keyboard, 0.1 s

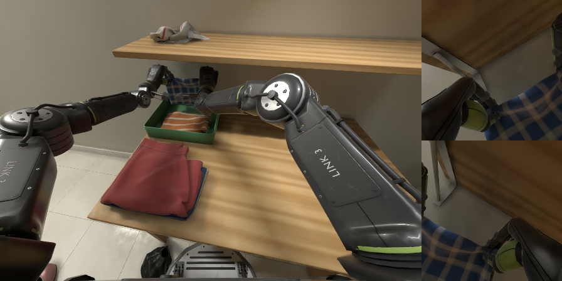R -27 272 668, -1 46 89, 8 -89 46, 0, tips 17 35 124, 22 50 126, 4 50 125, -13 47 122, -28 49 109. L -194 278 697, 31 46 83, -8 88 -47, 0, tips 15 -35 125, 21 -50 126, 4 -51 125, -12 -47 122, -28 -49 109. Base. Head 0 46. Camera 478, 0 72 69, 100 0 0

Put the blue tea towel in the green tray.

-
